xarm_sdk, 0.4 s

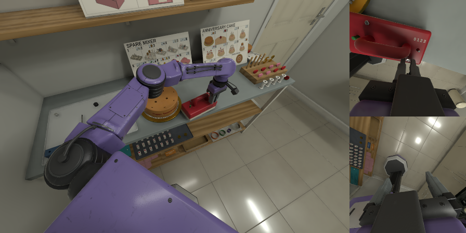R 341 -319 375, 0 0 -100, 0 -100 0, 94. L 640 102 88, 0 0 -100, 89 -45 0, 14. Base. Head 31 55. Camera 112 37 624, 49 29 -82, 52 -86 0
right.set_servo_cartesian([341.3, -319.4, 374.8, -180.0, 0.0, 0.0])
right.set_gripper_position(850)
left.set_servo_cartesian([639.8, 102.0, 87.7, -179.9, -0.1, 63.1])
left.set_gripper_position(130)
base.move(0.0, 0.0, 0.0)
head.move(31.0, 55.1)

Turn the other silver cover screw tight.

right.set_servo_cartesian([341.2, -319.2, 375.1, -180.0, 0.0, 0.0])
left.set_servo_cartesian([642.0, 106.5, 80.5, -179.9, -0.1, 89.2])
base.move(0.1, 0.0, 0.0)
head.move(30.9, 55.1)
